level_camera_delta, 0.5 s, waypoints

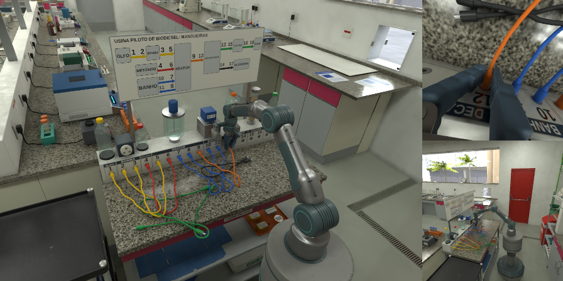R 134 905 1302, -2 100 5, -89 0 -45, 15. Base. Camera 962, 2 55 83, 100 -4 0

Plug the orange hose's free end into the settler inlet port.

R498499500501500500511 B500500500
